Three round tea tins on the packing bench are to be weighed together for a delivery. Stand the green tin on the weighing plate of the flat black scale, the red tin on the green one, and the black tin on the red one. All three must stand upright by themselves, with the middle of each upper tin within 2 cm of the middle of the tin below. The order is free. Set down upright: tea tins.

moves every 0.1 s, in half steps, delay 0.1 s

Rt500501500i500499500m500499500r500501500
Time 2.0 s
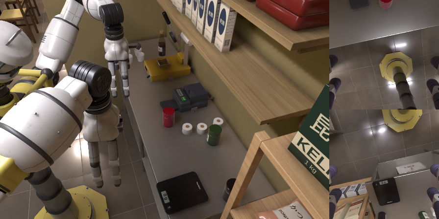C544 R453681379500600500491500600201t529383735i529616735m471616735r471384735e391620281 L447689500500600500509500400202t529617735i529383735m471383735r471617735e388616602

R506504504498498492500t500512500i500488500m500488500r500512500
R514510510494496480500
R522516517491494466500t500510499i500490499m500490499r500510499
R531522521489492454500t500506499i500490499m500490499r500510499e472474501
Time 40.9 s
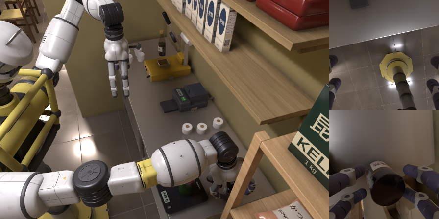C544 R581759384530596502595470506083t530446734i529555735m471554734r471446734e442687351 L447689500500600500509500400202t529617735i529383735m471383735r471617735e388616602

hold
Rt500512500i500488500m500489500r500512500
Rt500512500i500487500m500489500r500511500
Rt500512500i500487500m500489500r500511500
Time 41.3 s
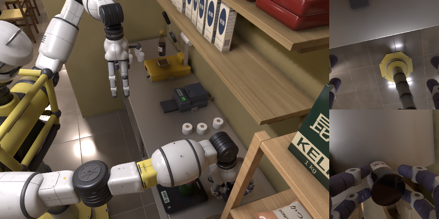C544 R581759384530596502595470506056t530460734i529542735m471543734r471458734e442687351 L447689500500600500509500400202t529617735i529383735m471383735r471617735e388616602

Rt500499500i500494500m500495500r500510500
Rt500508497i500486495m500486496r500513496
R500502500t500520492i500471488m500470489r500528489
Rt500529489i500459483m500458484r500541483
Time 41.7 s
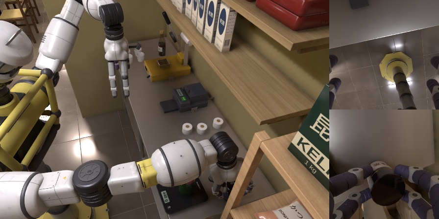C544 R581759384529596502595470506045t530465734i529535735m471538734r471463735e442687351 L447689500500600500509500400202t529617735i529383735m471383735r471617735e388616602

Ri500462484m500461485r500541483
R500492502
R496478504
R492458506i500463485
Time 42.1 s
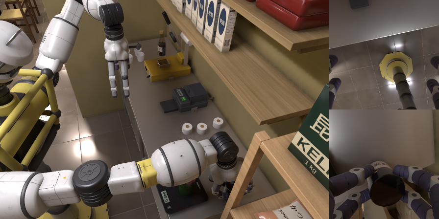C544 R581759384529596502595471506040t531467733i529533733m471536733r471463734e442687352 L447689500500600500509500400202t529617735i529383735m471383735r471617735e387616602

R486440506
R480422508
R476406509502500502500
R470398509502500504500
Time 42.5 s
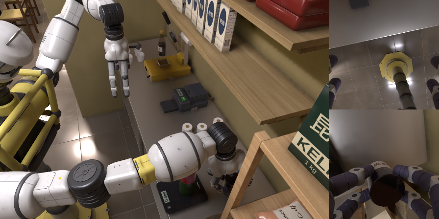C544 R577745386530595501595470506040t531467733i529533733m471536733r471463734e442680347 L447689500500600500509500400202t529617735i529383735m471383735r471617735e387616602

R468398507
R468398507500500504500
R468398503
R466400505500500504500
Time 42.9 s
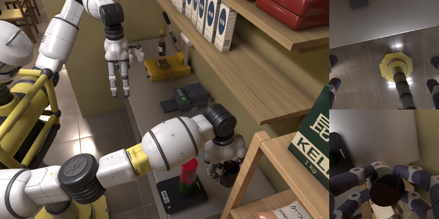C544 R571724387528596502596472506040t531467733i529533733m471536733r471463734e439668345 L447689500500600500509500400202t529617735i529383735m471383735r471617735e388616602

R464398503500500504500
R460402503500500504500
R454404505500500504500
R446410505
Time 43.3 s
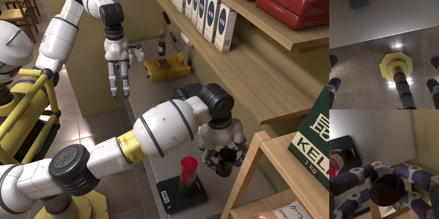C544 R563703388527596502596473506040t531467733i529533733m471536733r471463734e436658346 L447689500500600500509500400202t529617735i529383735m471383735r471617735e388616602

R436418506500500504500
R424434506t498525491i501464486m501462486r501541483
R410454508500498506500
R404480506
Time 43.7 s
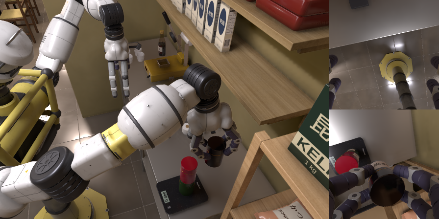C544 R549687390527596501596473506040t531467733i529533733m471536733r471463734e431647336 L447689500500600500509500400202t529617735i529383735m471383735r471617735e387616602

R404500508e476480413
R422518506i501464486m501462486r501541483e480492430
R444532505i501464486m501462486r501541483
R468538503i501464486m501462486r501541483
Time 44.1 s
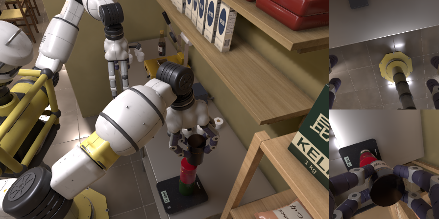C544 R531688391527596500596473506040t531467733i529533733m471536733r471463734e425642317 L447689500500600500509500400202t529617735i529383735m471383735r471617735e387616602

R488532500i501464486m501462486r501541483
R496520500502500506500i501464486m501462486r501541483
R500510500i501464486m501462486r501541483
Ri501464486m501462486r501542482
